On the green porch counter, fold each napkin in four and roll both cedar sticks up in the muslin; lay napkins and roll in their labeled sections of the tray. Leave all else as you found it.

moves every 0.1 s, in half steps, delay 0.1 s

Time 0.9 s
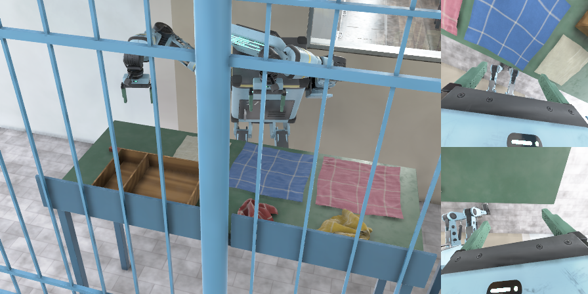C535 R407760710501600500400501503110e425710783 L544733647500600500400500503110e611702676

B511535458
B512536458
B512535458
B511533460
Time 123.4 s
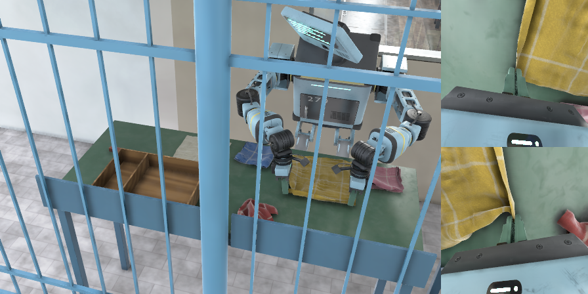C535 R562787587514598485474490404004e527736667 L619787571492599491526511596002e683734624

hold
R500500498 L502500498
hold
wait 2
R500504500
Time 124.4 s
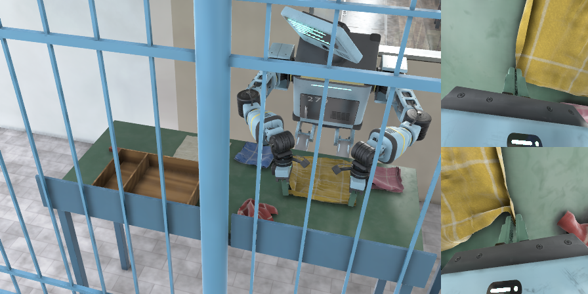C535 R562788586514598485474490404015e527737667 L620787571492599491526511596002e683734625

R498492500502500500507
R496488501504500501500
R496486503507500503500
R496484503507500505500
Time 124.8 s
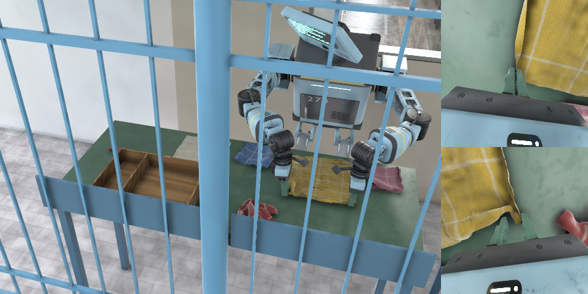C535 R562786587513598488474491404029e528736666 L620787571492599491526511596002e683734624

R494482503507500505504
R494482503509500505500
R494482503509502505500
R496480501507502503500
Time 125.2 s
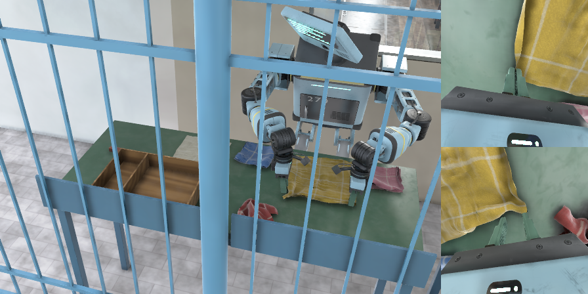C535 R560782587510599493474496404033e531733665 L620787571492599491526511596002e683734624

R494480501505500503503
R494482501505500503500
R494484501505500503500
R496488501
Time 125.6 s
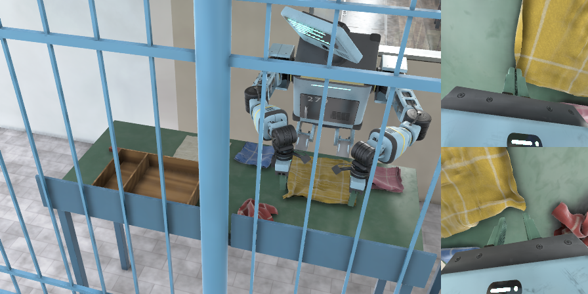C535 R559778587507600497473499404036e535730663 L620787571492599491526511596002e683734624

hold
hold
hold
R503506491502500502500
R503512483
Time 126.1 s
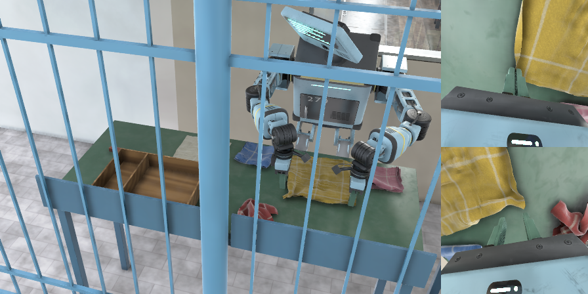C535 R559777587507600498473500404036e536729663 L620787571492599491526511596002e683734624

R507516481502500502500
R505520481502500502500
R505522483505500503500
R502524490e597504485
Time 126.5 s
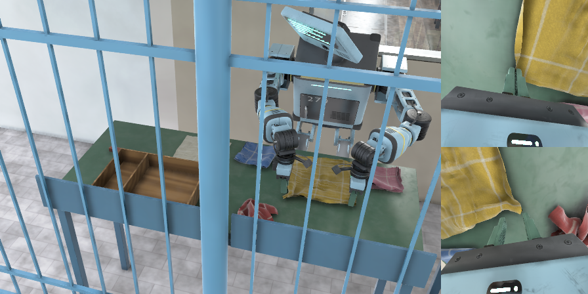C535 R560781584506600500473501404036e546730660 L620787571492599491526511596002e683734624

R503524495e560508493
R500532502502500502500e522512499
R498530500e506514499
R498518498e504508499
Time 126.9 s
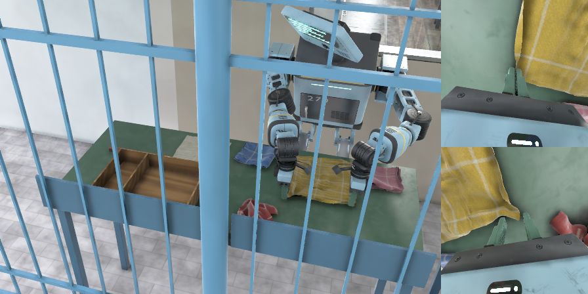C535 R561786582505600502473503404036e560732658 L620787571492599491526511596002e683734625

R500510498
hold
hold
hold
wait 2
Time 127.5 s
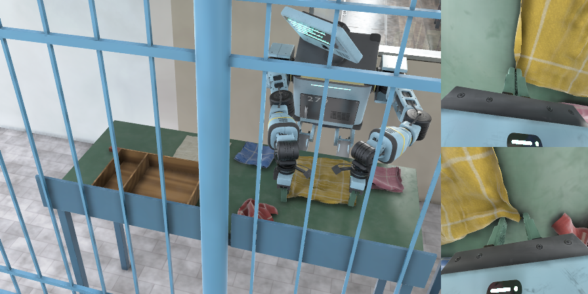C535 R561789582504600502473503404036e560733658 L620787571492599491526511596002e683734625

R500502500
R500504500
hold
R502504500
R502504500
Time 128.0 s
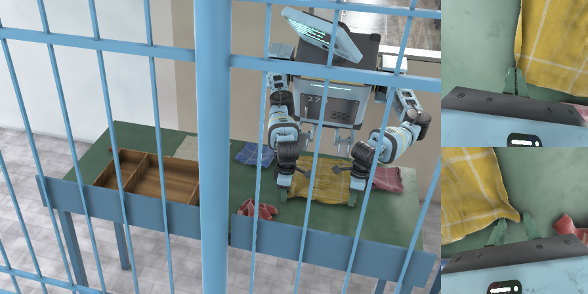C535 R561789582504600502473503404036e560733658 L620787571492599491526511596002e683734625

R500504500
R500504500
R500504500500500500496
hold
R501504504500500500495
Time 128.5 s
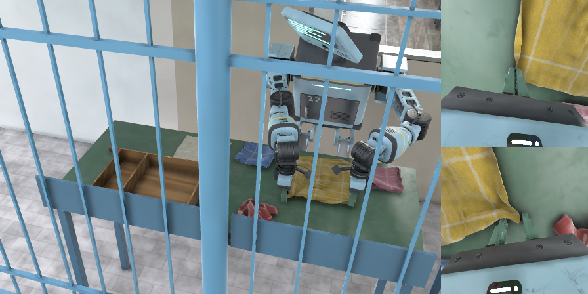C535 R561790582504600501473502404032e561733658 L620787571492599491526511596002e683734625

R501504506e448510504
R501504508500500500496
R499508508
R501504506502500500495
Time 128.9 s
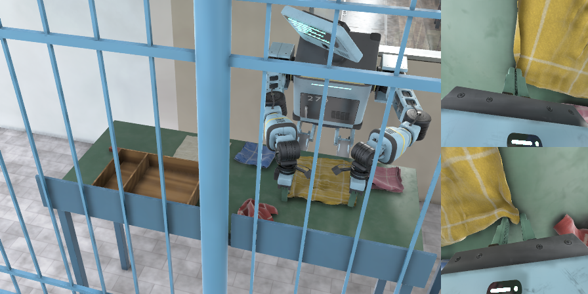C535 R561790583504600500474501404024e553735659 L620788571492599491526511596002e683735625

R501504508
R501502508502500500496
R501504508
R501504508502500500496
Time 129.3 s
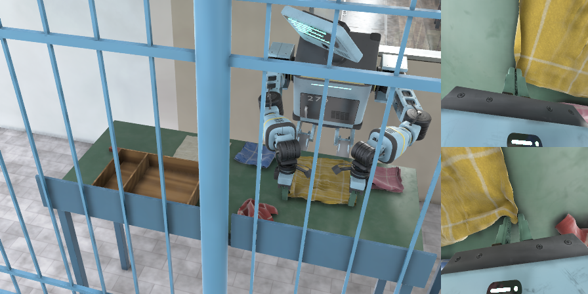C535 R561790584504600501474501404017e549736660 L620787571492599491526511596002e683734625

R501504508
R501504508502500498493
R504504510502500498493
R504502512
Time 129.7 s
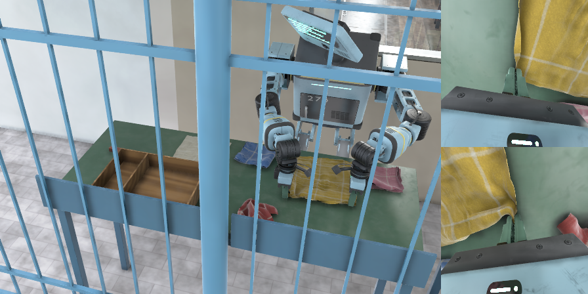C535 R561790585504600500474501403004e546736660 L620787571492599491526511596002e683734625

R504504510
R501504504502502500495
R501502504
R500502502502500500500
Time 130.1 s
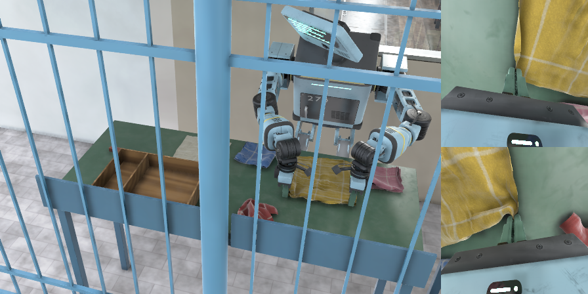C535 R562790586504600501473502404002e544737661 L620787571492599491526511596002e683734625

hold
hold
R500494498
R498488498
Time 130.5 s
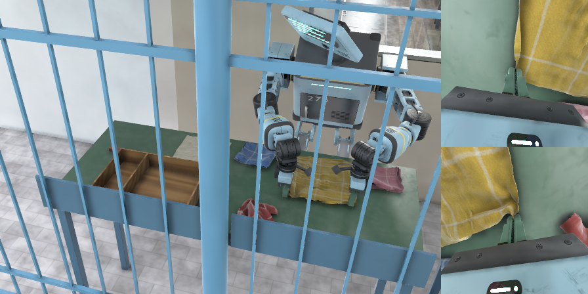C535 R562790586504600501474502404002e544737661 L620787571492599491526511596002e683734625

R497484496
R495486497
R491490497
R488494500
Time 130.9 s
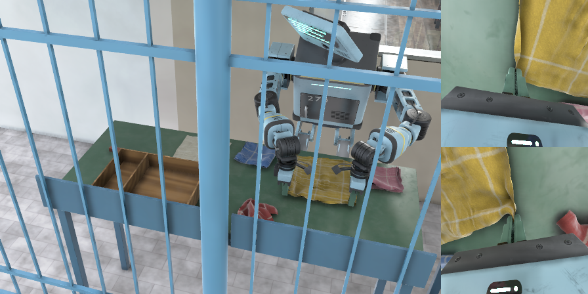C535 R561787585504600502474503404002e545735661 L620787571492599491526511596002e683734625

R484496502
R482496503
R480498503
R482500503
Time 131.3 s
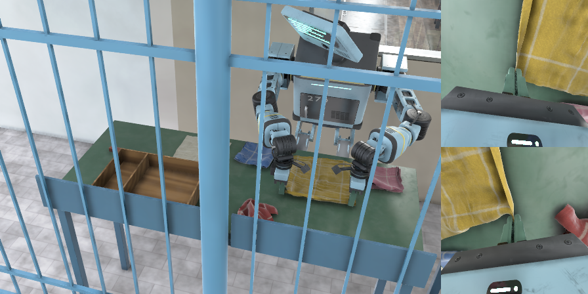C535 R558786586504600502473503404002e543735661 L619787571492599491526511596002e683734625

R486502502
hold
L506502499
hold
R494498501 L506500499
R499488504499502504500 L509490503501500494500
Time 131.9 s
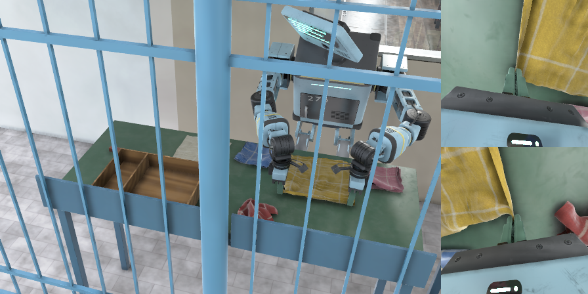C535 R556786586505600501474503404002e542735661 L619787571491599491527511596002e683734625

R502478510495502507500 L509478507503498491500
R504474514493500509500 L510472511504498489500
R504472514493500509500 L508472513504500489500
R504470515493502507500 L508472515
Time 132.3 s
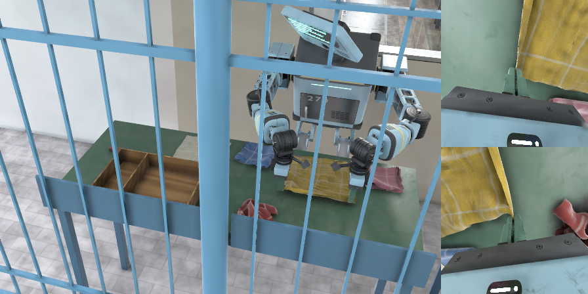C535 R557782587501600498473499404002e537734663 L619783573495600493526508596002e682732625

R505470517493502505500 L509470517499500496500
R505470521494500503500 L511468520496498499500
R506468523494500503500 L512468524494498501500
R508468527492500503500e466484515 L511468529492500501500
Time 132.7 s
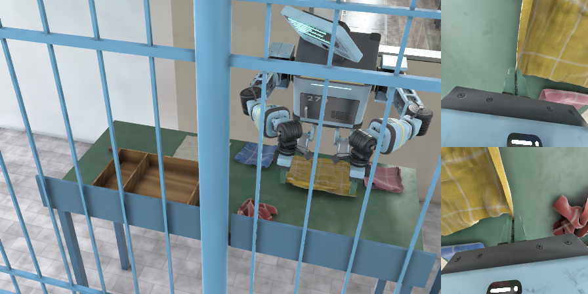C535 R559776591497600493473492404002e530733665 L621777577498600493526508596002e685729625

R509470531492500503500 L511468531492500501500
R510470535492500503500 L513468534492500501500e539480504
R510472537492500501500 L514470536492500501500
R512476539492500501500 L514474538492500503500
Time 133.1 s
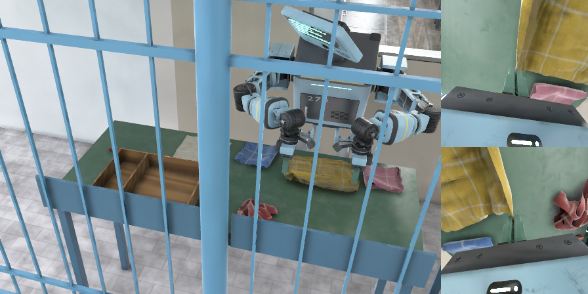C535 R561770598495599487474486405002e523730669 L623770583497599487526514596002e693726625

R512480541492500503500 L515478542492500503500
R513484543492500503500 L515482542492500501500
R513488543492500503500 L515488544490500502500
R513494543492500503500 L515492544490500504500
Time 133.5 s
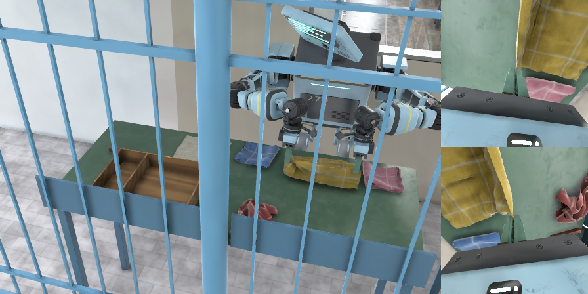C535 R563765606493598481474479406002e517729673 L626765592495598480526520594002e701724626

R515496542492500503500 L515494542492500503500
R514500540492500501500 L512500541494500501500e523492506
R512504537492500501500 L512504539494500501500
R510508535494500503500 L512506537494500501500
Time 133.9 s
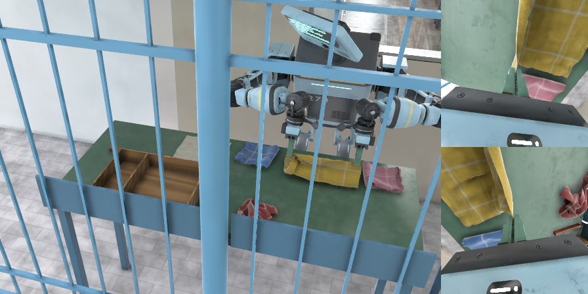C535 R566764615491596474475473407002e512730676 L628764601493596474526527593002e707723628

R509510533494500503500 L511508533494500503500
R511512529494500503500 L509510531494500503500
R508512527494500501500e489500510 L509512529494500501500
R508514527494500501500 L508514527494500501500
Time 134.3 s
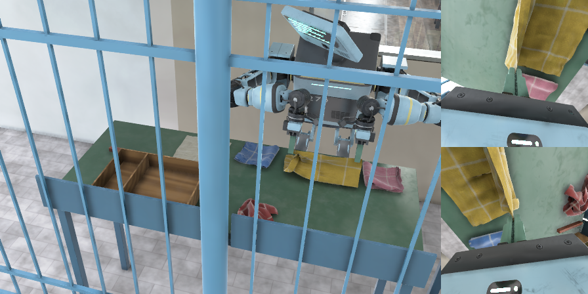C535 R568766622489595470475468409002e510732678 L631766609491595469525532591002e712724629

R508514523494500501500 L508514523494500501500
R504510514 L506510513
L503502504
R500500500 L500500500
